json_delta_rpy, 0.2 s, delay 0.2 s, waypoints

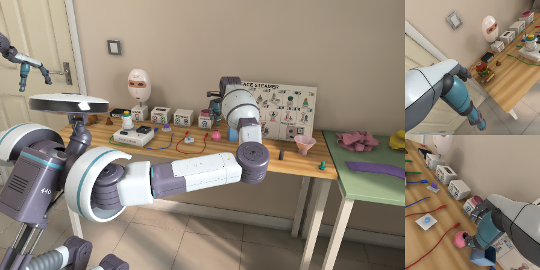R 859 -242 118, 3 3 -100, 74 67 4, 46, tips 22 25 154, 34 91 155, 9 91 155. L 447 556 275, 0 0 -100, -100 0 0, 119, tips 21 14 152, 30 -130 154, 6 -130 154. Base. Camera -417 -834 722, 79 41 -44, 47 -88 3

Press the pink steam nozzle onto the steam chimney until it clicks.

{"right": {"position": {"x": 4.6, "y": -4.3, "z": -28.0}, "rotation": {"roll": 0.1, "pitch": -0.2, "yaw": -1.2}, "grip": 0.39, "thumb": {"thumb_x": -0.1, "thumb_y": 0.1, "thumb_z": 0.0}, "index": {"index_x": 0.1, "index_y": 0.1, "index_z": 0.0}, "middle": {"middle_x": 0.0, "middle_y": 0.1, "middle_z": 0.0}}, "left": {"position": {"x": 0.2, "y": 0.3, "z": -0.3}}, "base": {"forward": -0.1, "left": -0.1, "turn_left": 0.0}}
